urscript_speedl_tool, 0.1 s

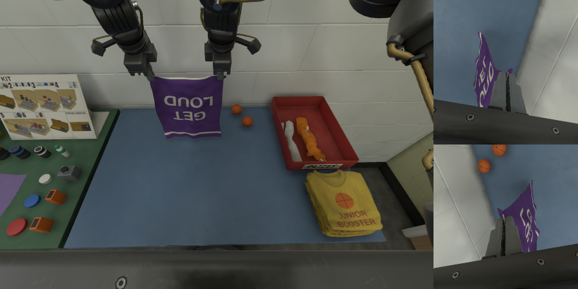R 12 334 516, -1 94 34, 3 34 -94, 3. L -212 333 509, -1 94 34, -3 -34 94, 2. Base. Head 0 54. Camera 1510, 0 81 58, 100 0 0

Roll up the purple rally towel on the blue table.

speedl(in_tool([0.000, 0.000, 0.000, 0.00, 0.00, 0.00]), a=5) # right
rq_move(251) # right
speedl(in_tool([0.000, 0.000, 0.000, 0.00, 0.00, 0.00]), a=5) # left
rq_move(252) # left
set_base([0.000, 0.000, 0.00])
set_head([0.00, 0.00])
